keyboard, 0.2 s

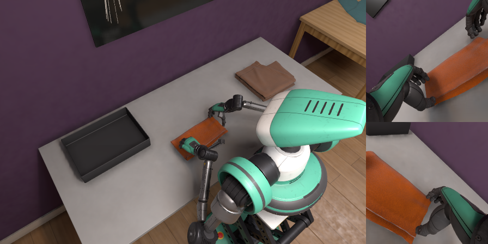R 185 1221 925, 3 100 -9, -69 9 72, 80, tips 15 -1 124, 21 94 125, 4 94 125, -13 95 122, -28 96 106. L 35 1213 733, -13 97 21, 59 24 -77, 47, tips 15 -16 124, 21 -77 126, 4 -78 126, -13 -78 122, -28 -80 109. Base. Camera 1279, 0 80 60, 100 0 0

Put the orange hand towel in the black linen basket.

R> d1 r2 s3 i1 j1 x2 thumb 0 3 0 index 0 -3 0 middle 0 -2 0 ring 0 -3 0 little 0 -6 1
